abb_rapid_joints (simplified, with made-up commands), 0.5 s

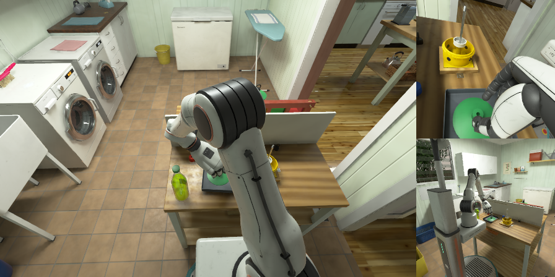R joints -29 34 107 -55 86 152, 512 85 87, 22 -17 -96, -58 -82 1, 22, tips 21 36 176, 22 97 178, 9 63 104, -14 58 92, -30 55 84. Torso joints 526. Base. Camera 20 154 827, 67 -3 -74, -4 -100 0
MoveAbsJ [-28.7,34.0,107.0,-54.5,85.8,152.1], v10, fine, tool0;
g_MoveTo 22.5;
Set_thumb [21.4,36.3,176.5];
Set_index [21.6,97.1,178.0];
Set_middle [9.0,63.2,103.8];
Set_ring [-14.0,58.3,92.5];
Set_little [-30.3,55.3,84.4];
Set_torso [526.4];
Set_base [0.0,0.0,0.0];

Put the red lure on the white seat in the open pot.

MoveAbsJ [-36.4,36.3,98.7,-60.4,88.1,145.8], v300, fine, tool0;
g_MoveTo 25.9;
Set_thumb [21.5,33.9,176.5];
Set_index [21.4,98.8,178.0];
Set_middle [8.9,62.8,104.5];
Set_ring [-14.0,57.3,93.5];
Set_little [-29.7,55.2,83.9];
